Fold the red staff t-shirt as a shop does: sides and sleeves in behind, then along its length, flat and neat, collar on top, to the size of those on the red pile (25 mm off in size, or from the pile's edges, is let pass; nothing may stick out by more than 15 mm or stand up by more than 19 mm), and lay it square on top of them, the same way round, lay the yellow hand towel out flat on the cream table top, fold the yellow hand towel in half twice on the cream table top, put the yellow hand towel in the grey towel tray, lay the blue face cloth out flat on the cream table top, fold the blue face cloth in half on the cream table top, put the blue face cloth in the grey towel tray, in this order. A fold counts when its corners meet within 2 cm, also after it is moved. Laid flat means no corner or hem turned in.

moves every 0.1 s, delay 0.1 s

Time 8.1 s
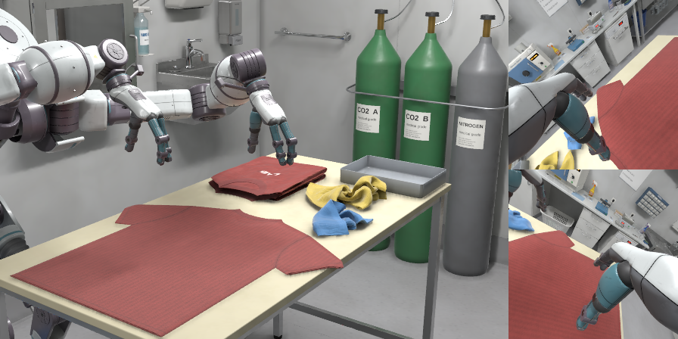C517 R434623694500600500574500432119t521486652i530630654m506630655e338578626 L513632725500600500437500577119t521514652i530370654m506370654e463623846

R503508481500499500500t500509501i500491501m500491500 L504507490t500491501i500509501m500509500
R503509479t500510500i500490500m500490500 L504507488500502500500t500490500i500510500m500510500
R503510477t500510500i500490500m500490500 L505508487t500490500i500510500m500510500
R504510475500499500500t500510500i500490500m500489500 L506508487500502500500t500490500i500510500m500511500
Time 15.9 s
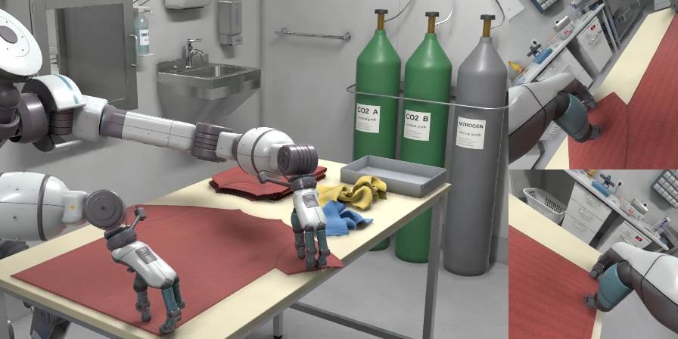C517 R453686592499600501581501442042t522527653i530589655m506589654e316623607 L537685670500600500462500593042t521474653i530411655m506411654e470643790

R500504500
Ri500497500m500499501 Lt500499500i500502500m500501500
R500504500t500503501i500494500m500496500 L500506501t500495500i500505500m500505500
R499505501m500495500 L499506502
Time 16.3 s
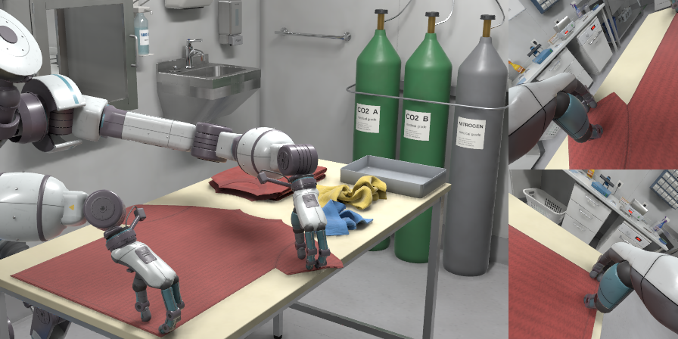C517 R452686592500600500581500442040t522527653i530586655m506587654e316623607 L537685670500600500462500593040t522473653i530413655m506413654e470643790

R498505501t500504501i500494500m500495500 L499506503t500495500i500505500m500505500
R498505501t500504500i500494500m500495500 L499506502t500496500i500505500m500505500
R498505501t500504500i500494500m500495500 L500506502t500496500i500505500
R498506501t500504500i500494500m500495500 L500506502t500496500i500505500m500504500
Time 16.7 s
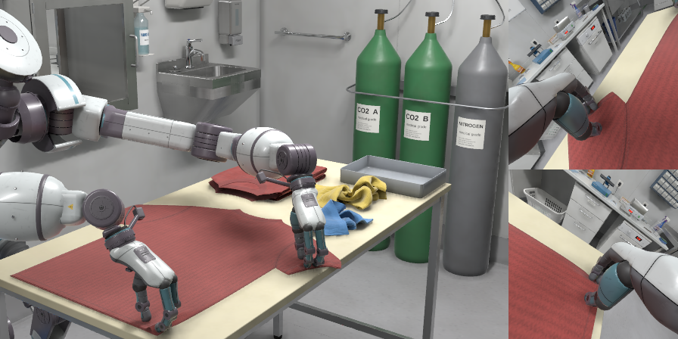C517 R452686593500600501581501442029t521531653i530580655m506581654e315623607 L536685671500600500462500593029t521468653i530418655m506419654e470643791

R498505501t500504500i500494500m500495500 L500506503t500495500i500505500m500504500
R498505501t500504500i500493499m500496500 L500506503t500495500i500505500m500504500
R499505501t500504500i500493499m500496500 L500506503t500495500i500505500m500504500
R499505501t500504500i500494500m500496500 L500506502t500495500i500505500m500504500
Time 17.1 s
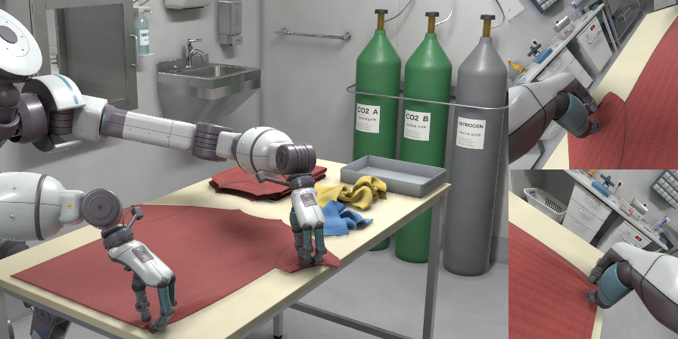C517 R451686594500600500581501442017t522536653i530572655m506575654e314623607 L536685672500600500462500593019t521463653i530424654m506423654e470644793

R498505501t500504500i500496500m500496500 L500506502t500495500i500505500m500504500
Rt500505500i500495500m500496500 L499506503t500495500i500505500m500504500
R498506500t500505500i500494500m500496500 Lt500494500i500505500m500504500
R498505501t500505500m500496500 L500506502t500494500i500505500m500504500
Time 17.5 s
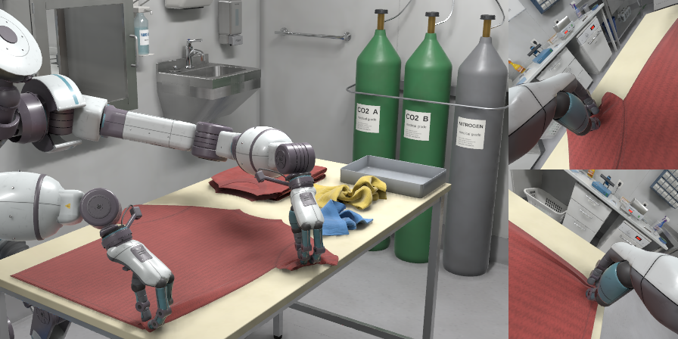C517 R450686594500600500581501442007t522541653i530567655m506570654e313623607 L536685673500600500462500593007t521457654i530430655m506428654e470644794

R498505501t500505500i500494499m500496500 L500507502t500494500i500505500m500504500
R499506501t499505500m500496500 L500507503t500494500i500506500m500504501
Rt499506500m500495500 L500507502t500493499i500501499m500505500
R500505500t499501499m500495500 L500507501t500491499m500506500
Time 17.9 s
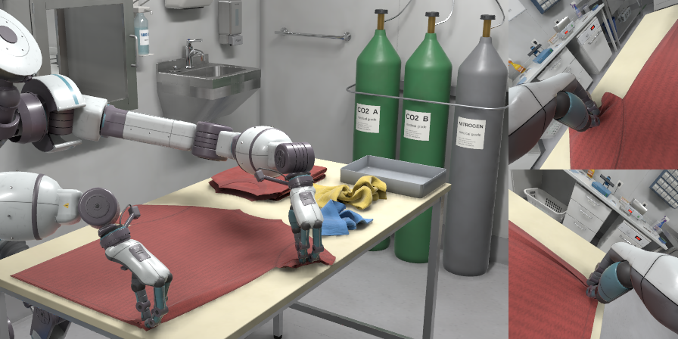C517 R449686595500600500581500442000t522544654i530563655m506566654e312623606 L535685674500600500462500593000t521454655i530434656m506433655e470644795

Rt500503499m499500500 Lt500495499i500500499m500506499
R500506500t501514496i499490497m500498498 Lt501486496i499511498m500503498
Rt502524492i499485494m500495497 Lt502476491i499518495m500506496
Rt503530488i499480491m501492496 L501506500t504468487i499523491m501509495
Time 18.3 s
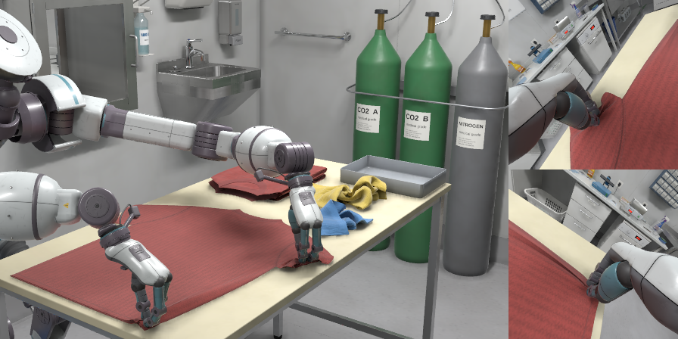C517 R449686595500600500581500442000t521546654i530563655m506563654e312623606 L535685674500600500462500593000t521452655i530434656m506435655e470644795

Ri499479491 Lt504467487m501510495
hold
Rt504528489
hold
Lt506466486
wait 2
R500504499 L500502501500498499500
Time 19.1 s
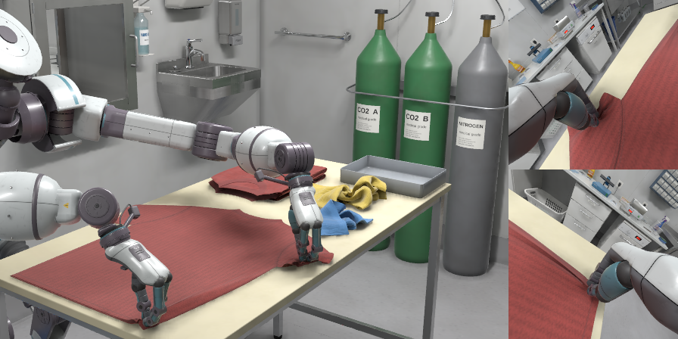C517 R449686595500600500581500442000t521547653i529563655m506562653e312624606 L535685674500600500462500593000t518453655i526439654m506436654e470644795

R500502500499500499500 L499497502499497499500
R499500500498500498500 L499493503498497499500
R498499500 L498488503498496499500
R498497501499500498500 L496485502498496499500
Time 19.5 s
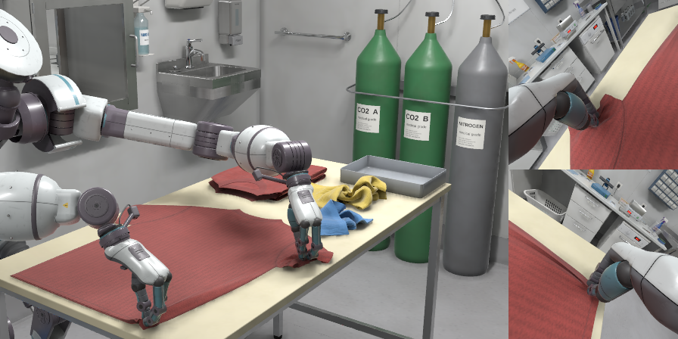C517 R449685595501600499581498442000t521548653i529563655m506562653e311624606 L535683675501600498458502591000t518453655i526439654m506436654e471643799

R498496502498500498500 L495484503498495499500
R497495502498500498500 L494483505498495499500
R497493503498500498500 L493482506497495499500
R496493502498500497500 L492482506497494499500
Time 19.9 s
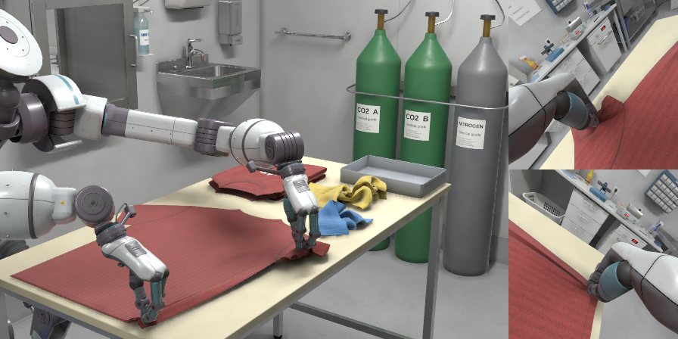C517 R448684596504600497581495442000t520548653i529562655m506561653e309623605 L533676676503600496453505588000t518453655i526439654m506436654e471642803

R495493503498500497500 L491482507497494498500e500492518
R495494503498500497500 L489481508497494498500
R495493504498500497500 L488480509497494498500
R495494504498500497500 L487481510497493498500
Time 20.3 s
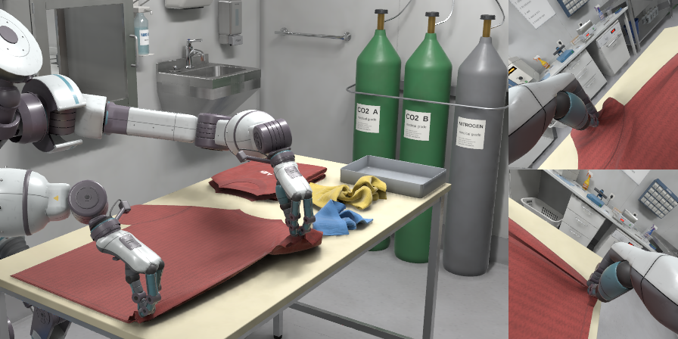C517 R446681597508599494581489442000t520548653i529562655m506561653e305623604 L529668679506599491445511583000t518453655i526439654m506436654e471639810

R494494504498500497500 L486482510497493498500
R493495504498500497500 L484484511498493498500
R494495505498500498500 L484484511498494498500
R494495505498500498500e492497499 L484485512497494498500
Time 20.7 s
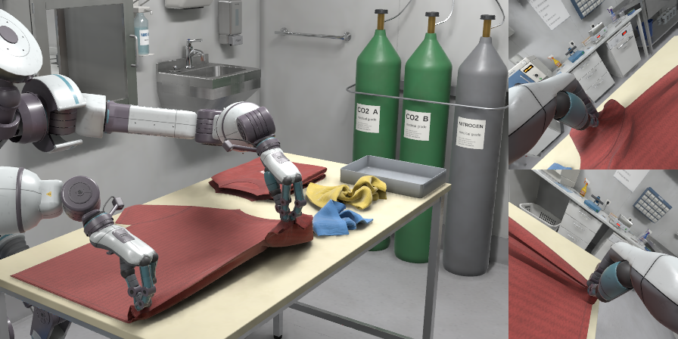C517 R444678599513599491580484443000t520548653i529562655m506561653e300623604 L523660683511599488437516576000t518453655i526440654m506436654e470638818

R493495504498500497500e489497498 L484487513497493498500
R493496505498500497500 L483489512498494498500e498495514
R493498505498500497500 L482491511499494498500
R494496504 L483491511498494498500
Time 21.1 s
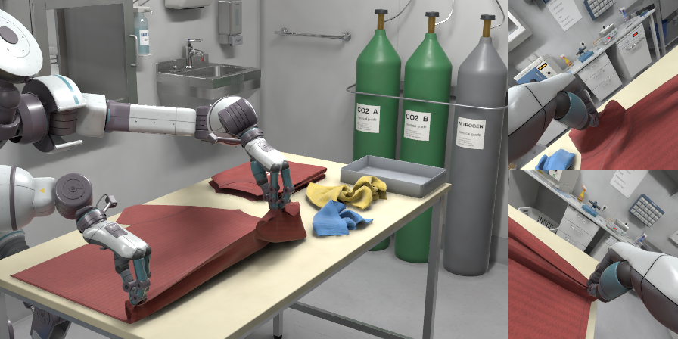C517 R441676601517598487579479443000t520548653i529562655m506561653e296623603 L516655689516598485431522569000t518453655i526440654m506436654e469636825

R493499504499500498500 L484495512498494498500
R494498505498500498500 L485495511498495498500
R494499504498500498500 L486496510499495498500
R495499504499500498500 L487498509499496499500
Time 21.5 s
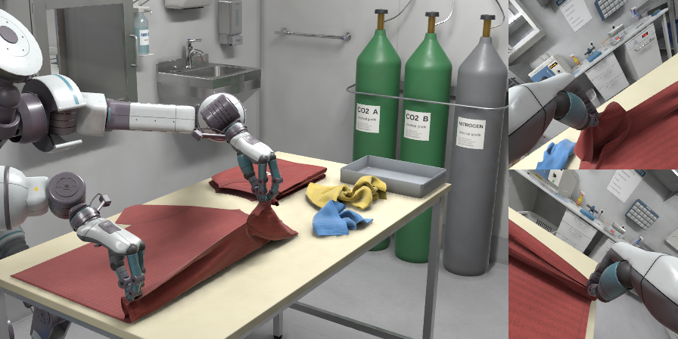C517 R438675602521597485579474444000t520548653i529562655m506561653e292623603 L509651693520596483426527562000t518453655i526440654m506436654e468636831

R495499503499500498500 L488499508499496499500
R496499503 L490499507499497498500
R497500502499500499500 L492499505500497499500
L496500503
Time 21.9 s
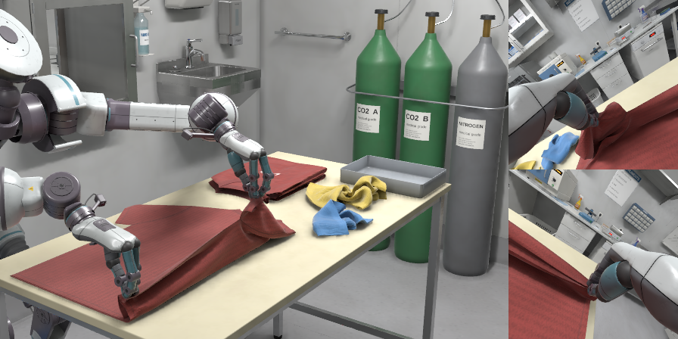C517 R436674604523596483578471444000t520548653i529562655m506561653e290624602 L504650697524595482423530557000t518453655i526440654m506436655e467636834

hold
L500500500
hold
hold
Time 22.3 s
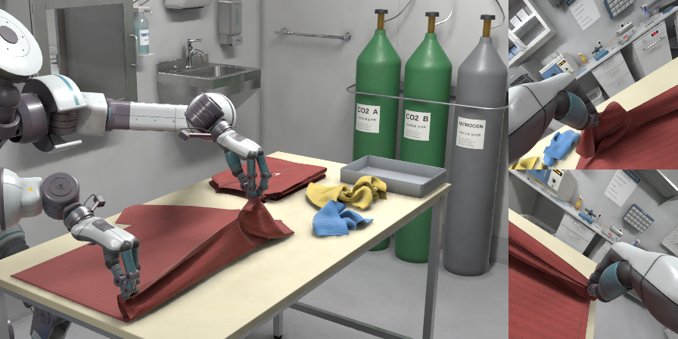C517 R436674604524596483578471444000t520548653i529562655m506561653e289624602 L503650698524595483422530556000t518453655i526440654m506436655e467636834

hold
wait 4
R497497502498500497500 L495497503498499497500
R495494504496500495500 L491494505496498495500
R494495504496500495500 L489494507497497495500e498497509
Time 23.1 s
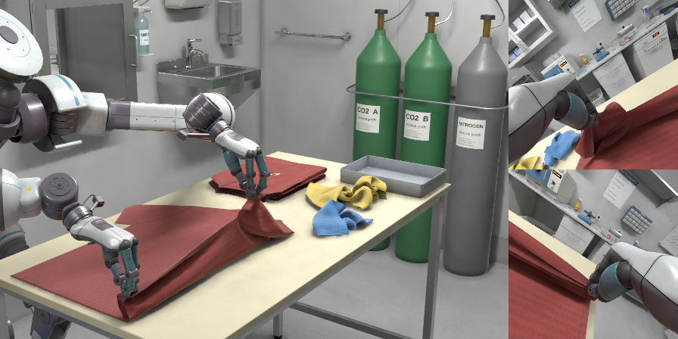C517 R436673605526595481577468445000t520548653i529562655m506561653e288625602 L502649698527594481423533554000t518453655i526440654m506436655e466636835

R495498504498500497500 L488498508498496497500
R496501503498500498500 L488502508498496498500
R496501504498500497500e493500500 L487503509499496498500
R494502504498500497500e492501500 L486503510499495497500
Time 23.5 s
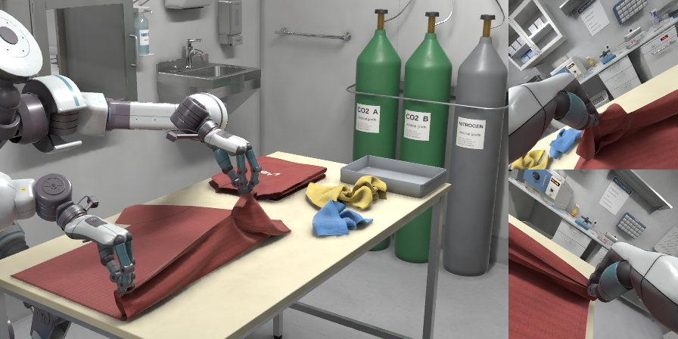C517 R434672606531592477575461446000t520548653i529562655m506561653e285627602 L497649702533592479422539549000t518453655i526440654m506436655e465635839

R493501504498500498500 L484504511499494497500
R493502505498500498500 L483506511499494497500
R494502504498500497500 L484507510498494497500
R494503505498500497500 L484509510498494497500
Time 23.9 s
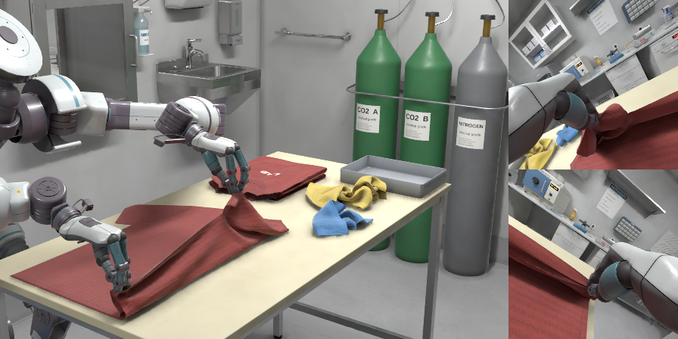C517 R431673608535590475573457448000t520548653i529562655m506561653e282628602 L490650706539590480420543541000t518453655i526440654m506436655e464636841

R493503504498500497500 L484510511499494497500
R493504505498500497500 L484511511499494497500
R494505505498500497500 L484513510499494497500
R495505504498500497500 L485514509499494496500e500506496
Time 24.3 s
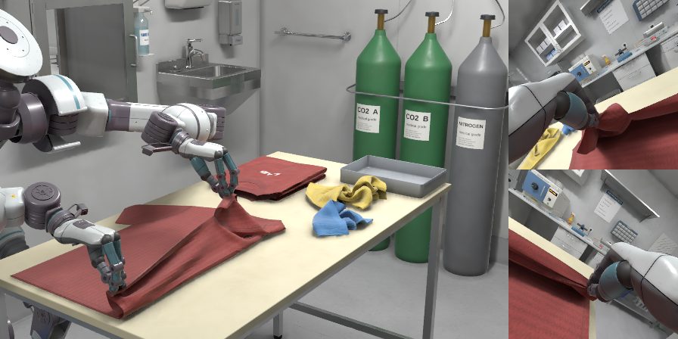C517 R428674610539588472571452449000t520548653i529562655m506561653e278631602 L483655711545588481419548532000t518453655i526440654m506436655e464639841

R495505504498500497500 L486515508500493496500e502506493
R494506503497500497500 L487516508500493496500
R495506503497500497500 L487516507500494497500
R496506504498499497500 L489516506499494497500
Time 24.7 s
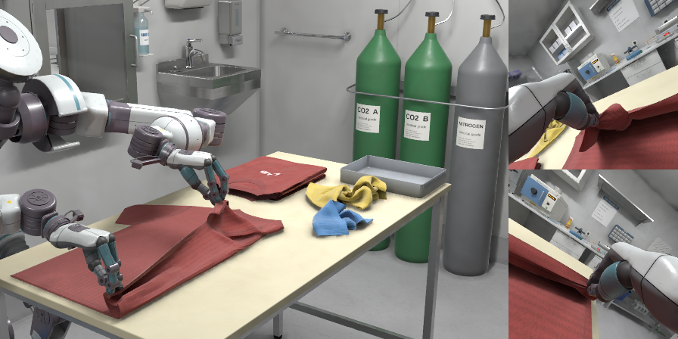C517 R426676611543585468569447451000t520548653i529562655m506561653e275634603 L477661715551584485419554524000t518453655i526440654m506436655e464643839

R496505503498500497500 L490516506499494497500
R496505502498500497500 L491515505500495497500
R497506502498500497500 L492515504500495497500
R498505502 L494514503500495497500
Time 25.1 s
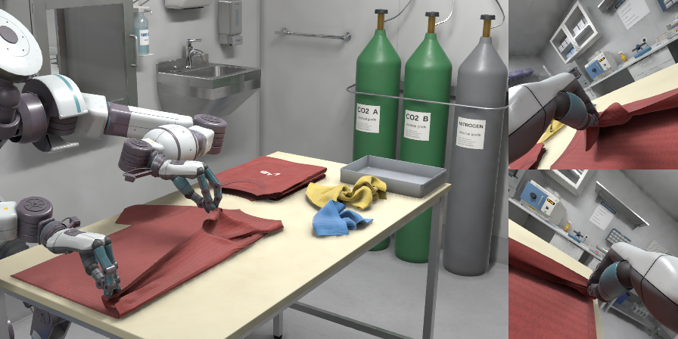C517 R424678612547582466567442453000t520548653i529562655m506561653e273638603 L473668717556582488420558517000t518453655i526440654m506436655e464648836

R498505502499500498500 L495513503500496498500
R498503501499500498500 L496510502500497498500
R498503501499500499500 L496508502501497498500
L498505501
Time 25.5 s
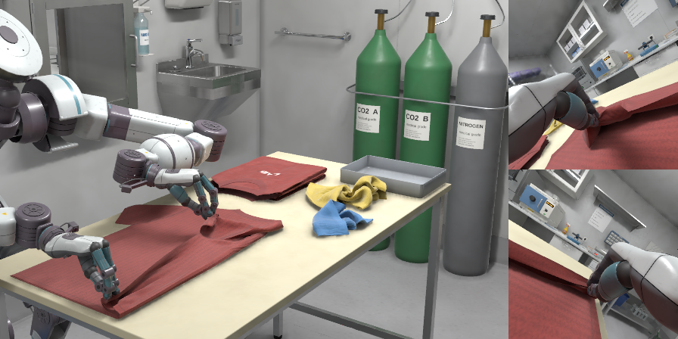C517 R424680613549580465565440454000t520548653i529562655m506561653e272640604 L471673719560580490421561512000t518453655i526440654m506436655e463653833

hold
hold
hold
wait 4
L501502500e501497502
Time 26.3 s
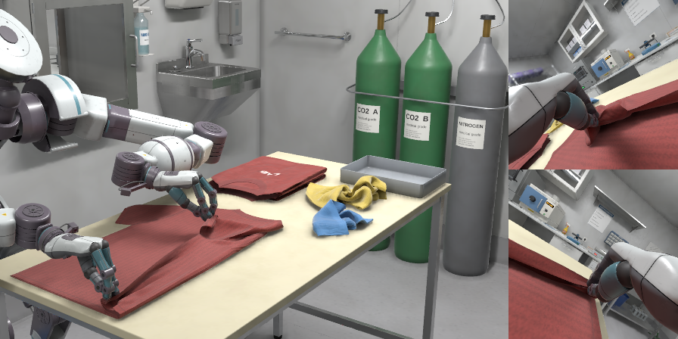C517 R424680613549580465565440454000t520548653i529562655m506561653e271640604 L471674719560579492421561512000t518453655i526440654m506436655e463654832

R500501499500500499500 L502504499499501501500
R500502499 L503506499
R500502500 L503507499500502501500
R500502500 L503508499
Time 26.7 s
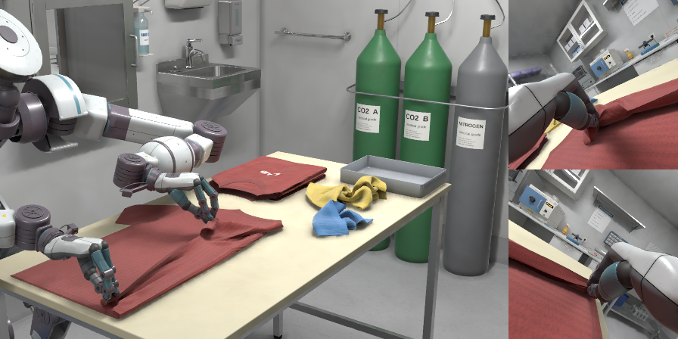C517 R424681613550579465564439454000t520548653i529562655m506561653e271641604 L472676718559580490421560512000t518453655i526440654m506436655e463653833

R500502500 L503508498500502501500
R500502500499500499500 L503508498500502501500
R500501500 L504507498500502501500
R500501500e501497499 L503506499500502501500
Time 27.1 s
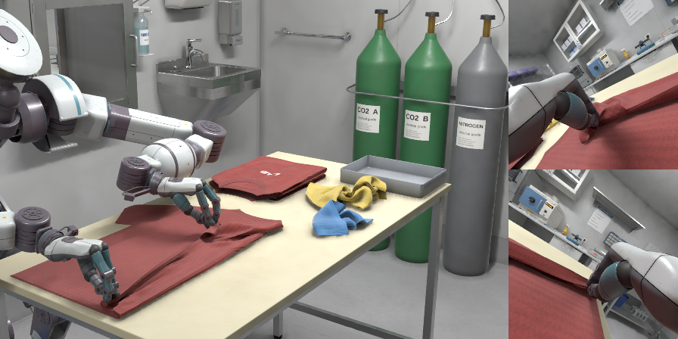C517 R424682613550579464564438454000t520548653i529562655m506561653e271642604 L473679718558581489421559515000t518453655i526440654m506436655e463654835

R500501499 L502504499
hold
hold
hold
R500499500501500501500t504524491i500484493m500496498 L500500501500501501500t507470488i502514494m500508496
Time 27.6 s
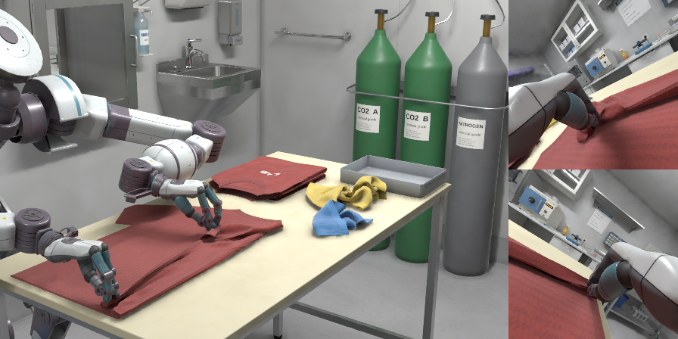C517 R424682613550579464564438454000t520548653i529562655m506561653e271641604 L474680717557581488420558516000t518453655i526440654m506436655e462654836

R500498501502500502500t503510496i501498499m500505500 Lt505486494i503502498m500499498
R500497501502500503500t501494500i501512500m500513501 L500499501500501502500t504505499i503488502m500489500
R500498500502500503500t501488500i501516500m500517501 L499498501501501503500t504511500i503484502m500487500
R500498500503500503500t501486501i500514499m500513501 L499497501501501503500t503514500i502482501m500488500
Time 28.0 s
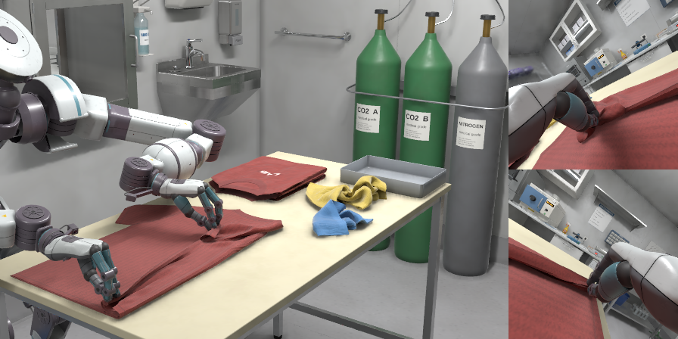C517 R424681613548581466566441453000t521549652i530566655m506567653e272640604 L474680717556582488420557517000t519451653i528436654m506431654e462653837

R499497501503500504500t500492501 L499498500501501503500t501508500i501490499m500494500
R499497501503500504500t500498500i500503500m500502500 L500498501501502503500t500502500i501497499
R500497501503500504500 L500498501501502503500e500492505
R500498500502500503500 L499498501500501503500i500501500
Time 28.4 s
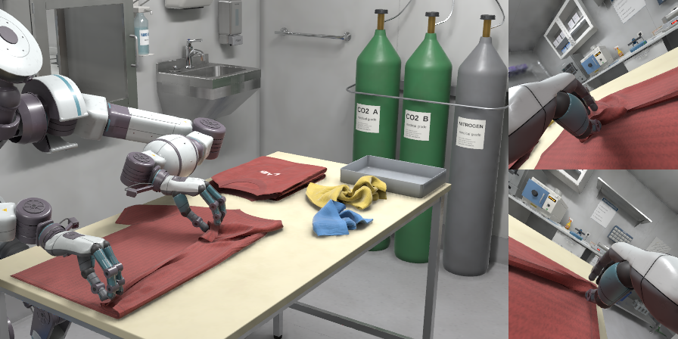C517 R423680613544584469568446451023t521536653i530579654m506580654e272637603 L473680718552585488417553519023t522464653i530420655m506420654e462652838

R500498500501500502500 L499498500
R500500500501500502500 L500500500500500501500
hold
hold
